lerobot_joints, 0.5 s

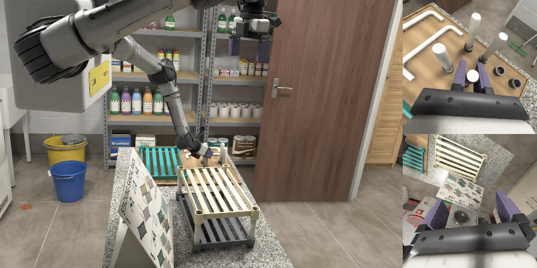R joints 119 3 -104 78 -59 84 26, 511 76 1436, 1 2 -100, 69 -72 -1, 94. L joints 50 56 -120 71 -13 -53 -28, 442 591 888, 63 56 -54, 66 -75 0, 18. Torso joints 745. Base. Camera 364 -1010 1567, 2 94 -34, 100 0 7
{"right_j1.pos": 119.0, "right_j2.pos": 3.1, "right_j3.pos": -103.9, "right_j4.pos": 77.8, "right_j5.pos": -59.0, "right_j6.pos": 84.2, "right_j7.pos": 25.9, "right_grip.pos": 100, "left_j1.pos": 50.2, "left_j2.pos": 55.7, "left_j3.pos": -120.4, "left_j4.pos": 71.4, "left_j5.pos": -12.9, "left_j6.pos": -52.9, "left_j7.pos": -28.3, "left_grip.pos": 20, "t1.pos": 744.6, "forward.pos": 0.0, "left.pos": 0.0, "turn_left.pos": 0.0}

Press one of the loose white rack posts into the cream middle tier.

{"right_j1.pos": 118.9, "right_j2.pos": 3.1, "right_j3.pos": -103.9, "right_j4.pos": 77.9, "right_j5.pos": -59.1, "right_j6.pos": 84.0, "right_j7.pos": 26.0, "right_grip.pos": 100, "left_j1.pos": 55.9, "left_j2.pos": 61.3, "left_j3.pos": -121.7, "left_j4.pos": 81.7, "left_j5.pos": -12.4, "left_j6.pos": -55.4, "left_j7.pos": -33.6, "left_grip.pos": 0, "t1.pos": 745.9, "forward.pos": -0.1, "left.pos": 0.2, "turn_left.pos": 0.0}
